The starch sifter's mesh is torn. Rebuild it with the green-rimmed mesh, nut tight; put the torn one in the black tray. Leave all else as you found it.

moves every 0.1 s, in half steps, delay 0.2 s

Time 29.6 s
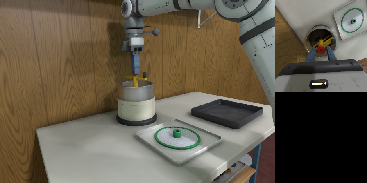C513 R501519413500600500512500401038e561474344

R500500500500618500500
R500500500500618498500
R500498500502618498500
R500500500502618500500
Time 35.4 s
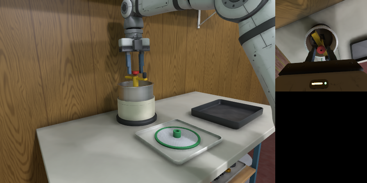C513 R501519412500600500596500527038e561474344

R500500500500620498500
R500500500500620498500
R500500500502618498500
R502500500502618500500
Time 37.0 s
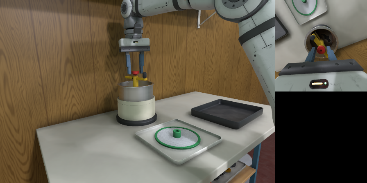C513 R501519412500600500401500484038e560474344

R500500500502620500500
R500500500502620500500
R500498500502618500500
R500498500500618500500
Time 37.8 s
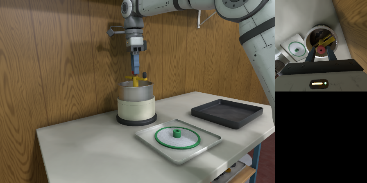C513 R501519412500600500500500600038e560474344

hold
hold
R500500500500496500484
R500500500500484500500
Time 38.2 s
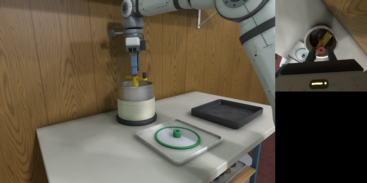C513 R501519412500600500513500599038e561474343

R500500500498448500500
R500500500498410500500
R500498500498388500500
R500498500498382500500
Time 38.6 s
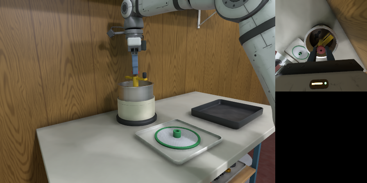C513 R501519412500600500490500599029e561474344

R500498500498380500500
R500498500498380502490
R500498500496382500500
R500498500496382500500
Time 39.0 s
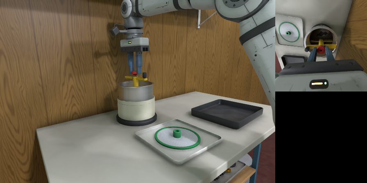C513 R501519413500600501421500561029e561474343

R500498500498382500500
R500498500498382500500
R500498500498382500500
R500498500498382500500
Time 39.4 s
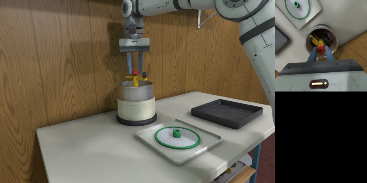C513 R501519413500600500401500485028e561474344

R502498500498382500500
R502498500498382500500
R502498500498380500500
R502498500498380500500
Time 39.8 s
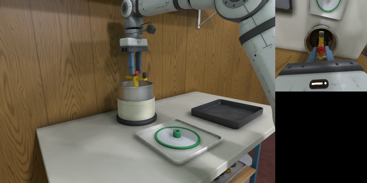C513 R501519413500600500443500418028e561474344

R502498500498382500500
R502498500498382500500
R502498500496382500500
R502498500496382500500
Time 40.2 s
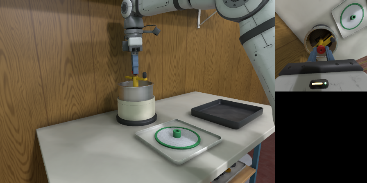C513 R501519412500600501521501402028e561474343

R502498500496382500500
R502496500498382500500
R500496500498382500500
R500498500498382500500
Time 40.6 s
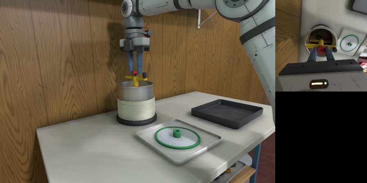C513 R501519412500600500586500449028e561474343

R500498500498380500500
R500498500498388500500
R500498498500426500500
hold
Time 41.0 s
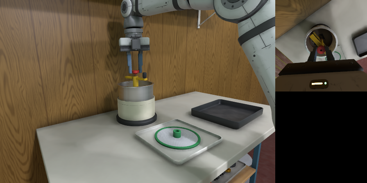C513 R501518413500600500596500528028e560474344

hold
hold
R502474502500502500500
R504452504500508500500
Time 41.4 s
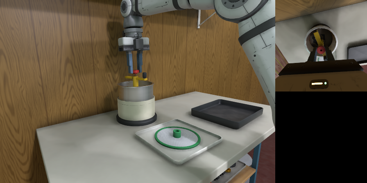C513 R501518412501600500588500548028e560474344

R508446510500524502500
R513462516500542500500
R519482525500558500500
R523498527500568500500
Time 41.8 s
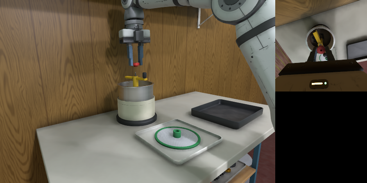C513 R502510414500600500592500539029e560475345

R525510529500572500500
R525516527502572498500
R525522527502570498500
R525526527502570498500
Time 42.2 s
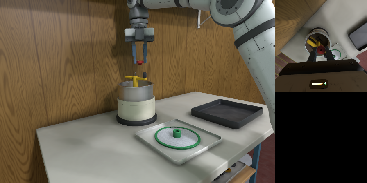C513 R506510419500600499600500493028e560476348

R525528527502570500500
R523532529500572500500
R523532527500572500500
R525534527500572500500
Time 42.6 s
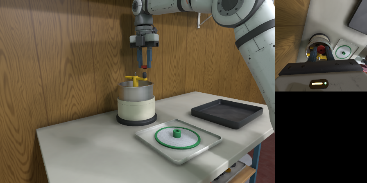C513 R511515424500600500585500447028e562476350

R525536527502570498500
R525536527502570498500
R523540529502572498500
R525540527500572500500
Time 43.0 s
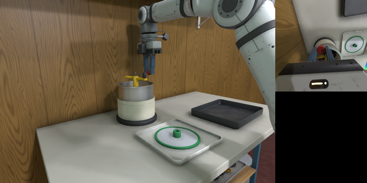C513 R516522430500600500549500413028e564477352

R525542527500572500500
R525544527500570500500
R523546527502570500500
R525546527502570500500
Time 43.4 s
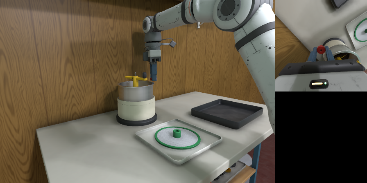C513 R521531435500600499501499400028e565478355

R525548527502572498500
R525550527500572498500
R523554527500572500500
R523554527502570500500
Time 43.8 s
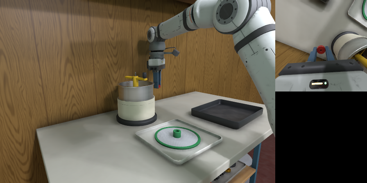C513 R527542442500600500448500414028e566480359

R525562527502570500500
R523568525500568500500
R519570519500552500500
R512564512500532500500
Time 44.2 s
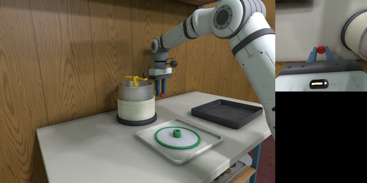C513 R531552446500600500417500444028e567481362

R504550504502514498500
R502532500
R500514498500500500500
hold
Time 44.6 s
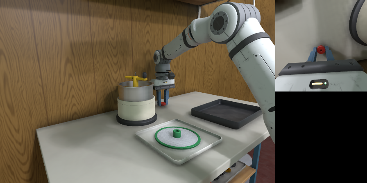C513 R533564449500600500407500462028e567484366

hold
R500500500500500500500
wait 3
R500500500500500500513
R500502500
R500506500
hold
hold
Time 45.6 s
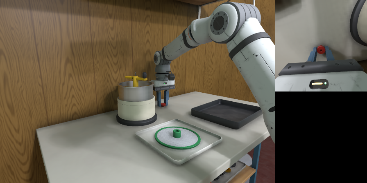C513 R533564449500600500407500462028e567484366

hold
hold
hold
R500476500
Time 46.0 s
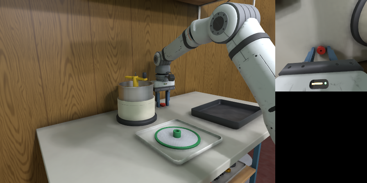C513 R533565449500600500407500462041e567484366

R498448498500502500500
R494416494502512502500
R488402488502526504500
R479398479504546508500
R473404473506560510500
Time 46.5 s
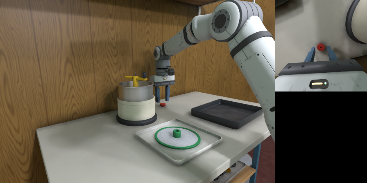C513 R532556448499600500406500465041e567482364

R469416469506566512500
R469428469504568514500
R469440467501568516500
R469446467499568518500
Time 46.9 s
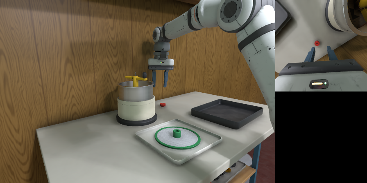C513 R528537443494600505400494501041e569477356

R471450467499568518500
R471454469497568518500
R469458467497568520500
R469462467495566522500
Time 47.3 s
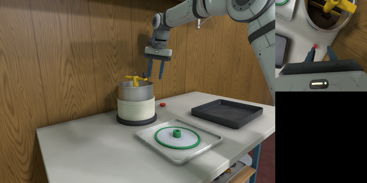C513 R521526437485598510413482546041e571473348

R469464467493566522500
R469466467491566522500
R469470467491566524500
R469472467491566524500
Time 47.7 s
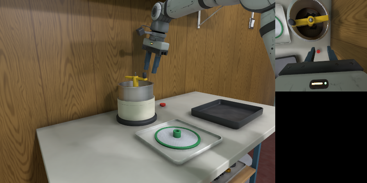C513 R515518430477596516446474580041e573470340

R469476467489564526500
R469480467487564526500
R471482467485564528500
R469488467485562528500
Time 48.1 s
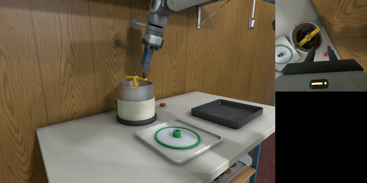C513 R509512424470593521491475596041e575468333

R469496467483560529500
R471506469483558527500
R479520475487544522500
R487530484492530514500
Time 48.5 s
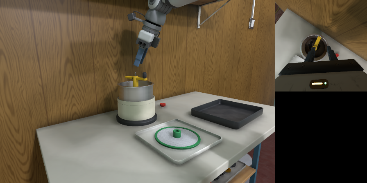C513 R503510417462589526536488592041e578466326

R494524492496514508500
hold
hold
hold
